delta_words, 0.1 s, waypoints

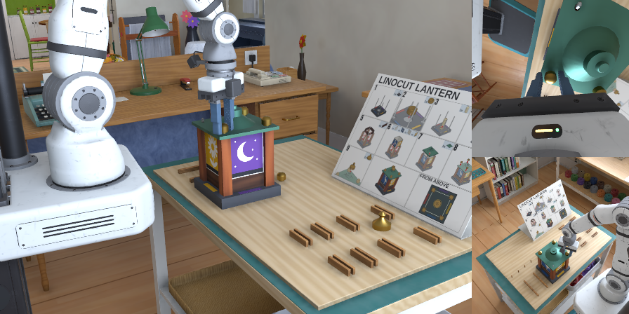R -41 344 1198, 0 100 0, 62 0 79, 32. Base. Camera 1368, -1 33 94, 100 3 0

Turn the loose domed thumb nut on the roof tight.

R right 1 ccw 7 close 18 B500500500
